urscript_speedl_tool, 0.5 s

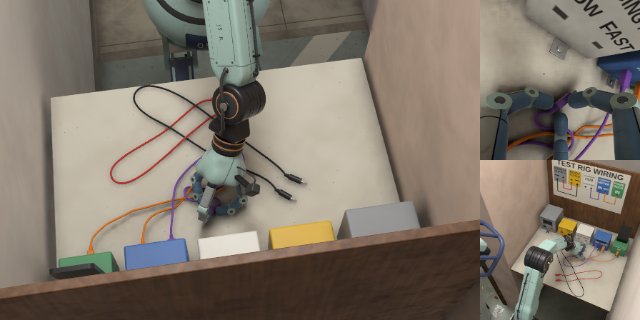R -68 1318 541, -23 82 -53, -96 -29 -2, 22, tips 0 -18 133, 17 10 133, -16 11 133. Base. Camera 1328, -1 90 45, 100 1 0

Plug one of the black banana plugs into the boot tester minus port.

speedl(in_tool([-0.001, 0.000, 0.001, 0.00, 0.00, 0.00]), a=5)
rq_move(233)
set_thumb([0.000, 0.013, 0.000])
set_index([0.005, 0.004, -0.001])
set_middle([0.013, -0.006, 0.000])
set_base([0.000, 0.000, 0.000])
